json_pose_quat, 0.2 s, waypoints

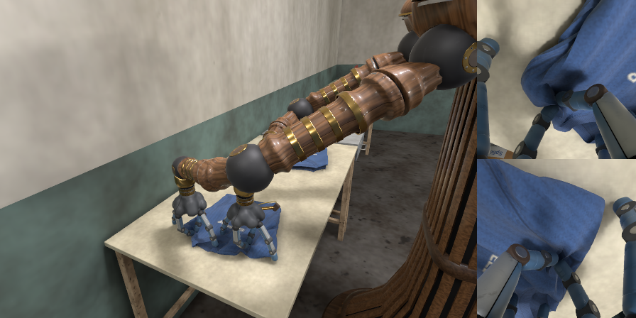R 556 231 826, 1 0 -100, 21 98 0, 0, tips 0 -10 174, 116 0 177, 0 8 172, -116 0 176. L 781 249 826, 0 -1 -100, -21 -98 0, 0, tips 0 11 174, 116 0 177, 0 -8 172, -116 0 177. Base. Camera 209 926 1492, 42 -82 -39, -90 -44 -6
{"right": {"position": [0.556, 0.231, 0.826], "rotation": [0.007, 0.104, 0.995, -0.001], "gripper": 0.000, "thumb": [0.000, -0.010, 0.174], "index": [0.116, 0.000, 0.177], "middle": [0.000, 0.008, 0.172], "ring": [-0.116, 0.000, 0.176]}, "left": {"position": [0.781, 0.249, 0.826], "rotation": [0.003, 0.994, -0.107, 0.001], "gripper": 0.000, "thumb": [0.000, 0.011, 0.174], "index": [0.116, 0.000, 0.177], "middle": [0.000, -0.008, 0.172], "ring": [-0.116, 0.000, 0.177]}, "base": [0.000, 0.000, 0.000]}

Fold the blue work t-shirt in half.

{"right": {"position": [0.554, 0.223, 0.844], "rotation": [0.004, 0.104, 0.995, -0.001], "thumb": [0.000, 0.006, 0.163], "index": [0.115, 0.000, 0.177], "middle": [0.000, -0.013, 0.156], "ring": [-0.117, 0.000, 0.177]}, "left": {"position": [0.781, 0.240, 0.844], "thumb": [0.000, -0.004, 0.164], "middle": [0.000, 0.013, 0.157]}}
